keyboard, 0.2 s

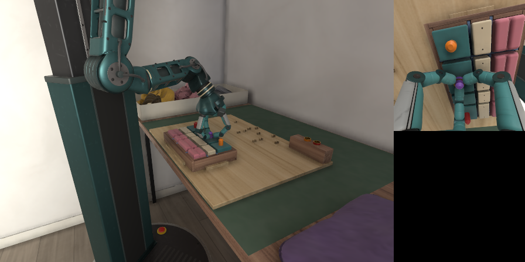R 42 315 713, 0 100 0, -97 0 23, 16, tips 0 -16 135, 14 8 135, -14 8 135. Base. Camera 374, -1 37 93, 100 2 0

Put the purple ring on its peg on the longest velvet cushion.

> x15 thumb 0 -7 5 index 9 6 7 middle -9 7 7
